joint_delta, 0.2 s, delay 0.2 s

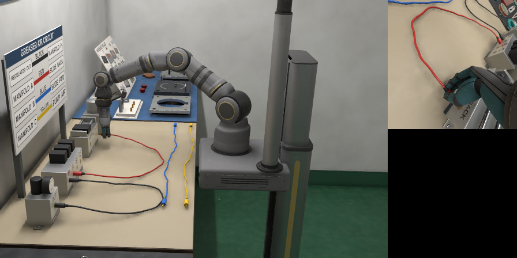R joints 32 51 24 66 -8 68 -107, 544 -141 870, 6 -43 -90, -5 90 -43, 7, tips 13 30 103, 20 49 105, 6 50 105. Torso joints 519. Base. Camera 195 1596 1558, 0 -94 -35, -100 -1 3

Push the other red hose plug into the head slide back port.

R482533496440495524503493t501517493i498491497m499490495 B500500500
